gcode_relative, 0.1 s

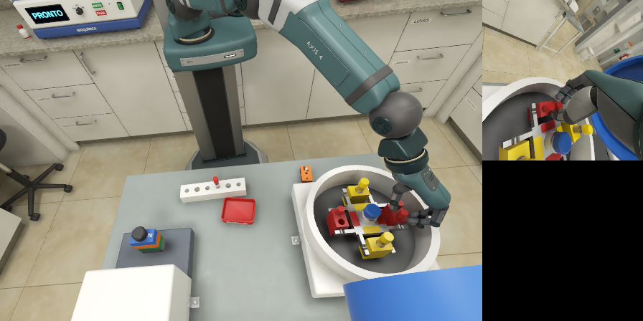R 731 402 163, 6 -9 -99, 78 62 -1, 23, tips 15 27 125, 24 66 125, 7 66 125. Base. Camera 900 64 669, -60 2 -80, 15 99 -8

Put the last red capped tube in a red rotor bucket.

G91 G1 X-3.6 Y-6.0 Z12.4 A0.0 B0.0 C0.0 S25.2
M100 (thumb) 0.9 -0.4 -0.1
M100 (middle) 0.0 0.9 1.0
